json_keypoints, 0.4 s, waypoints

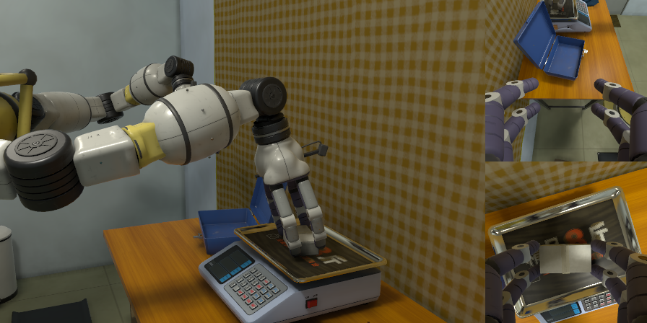R 987 -49 136, 26 8 -96, 30 -95 0, 105, tips 30 -67 234, 29 63 235, -29 64 235, -29 -66 235. L 608 469 242, 35 -57 -74, -85 -53 0, 115, tips 29 70 235, 29 -70 235, -29 -71 235, -29 70 235. Camera 1043 -1175 559, -16 96 -22, 99 17 0
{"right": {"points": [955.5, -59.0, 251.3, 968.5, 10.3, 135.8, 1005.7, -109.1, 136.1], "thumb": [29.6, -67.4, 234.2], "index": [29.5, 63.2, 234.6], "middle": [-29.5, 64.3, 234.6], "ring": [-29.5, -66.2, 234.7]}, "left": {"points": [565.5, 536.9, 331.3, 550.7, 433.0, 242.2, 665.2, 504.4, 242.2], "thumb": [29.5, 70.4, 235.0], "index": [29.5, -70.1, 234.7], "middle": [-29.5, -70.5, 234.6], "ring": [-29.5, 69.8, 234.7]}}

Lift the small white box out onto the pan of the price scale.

{"right": {"points": [956.2, -58.7, 251.7, 968.7, 11.8, 136.1, 1006.8, -110.2, 136.5], "thumb": [29.6, -69.9, 234.2], "index": [29.5, 65.4, 234.7], "middle": [-29.5, 66.5, 234.6], "ring": [-29.5, -68.2, 234.6]}, "left": {"points": [565.7, 536.7, 331.1, 550.8, 432.8, 242.0, 665.4, 504.2, 241.8], "thumb": [29.5, 70.3, 235.0], "index": [29.5, -70.4, 234.8], "middle": [-29.5, -70.6, 234.5], "ring": [-29.5, 70.1, 235.3]}}
